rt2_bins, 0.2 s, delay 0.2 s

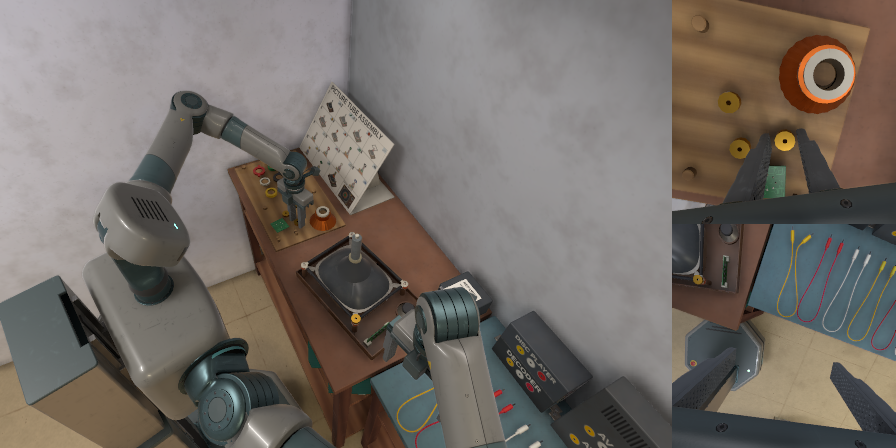R 348 -399 379, 0 0 -100, 0 -100 0, 128. L 566 316 30, 0 0 -100, 12 -99 0, 35. Base. Camera 54 -508 1144, 42 50 -76, 78 -63 2

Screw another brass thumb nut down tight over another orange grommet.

0 128 128 128 128 128 128 0 128 128 128 128 128 128 219 128 128 128
